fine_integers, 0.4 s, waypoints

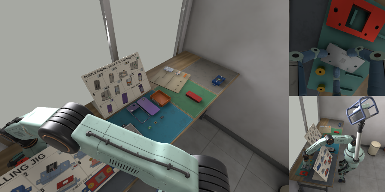R 558 360 14, 2 9 -100, 98 -21 0, 53, tips 0 -33 136, 31 16 137, -31 17 137. Base. Camera 31 154 720, 50 -47 -72, -69 -73 0
55819,36049,1388,-23974,-19312,-1083,5300,0,-3296,13636,3091,1623,13681,-3138,1685,13729,0,0,0

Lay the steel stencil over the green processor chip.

55754,35970,1626,-23995,-19328,-1026,3797,0,-2597,13339,1893,1120,13188,-1953,1131,13269,1,2,0
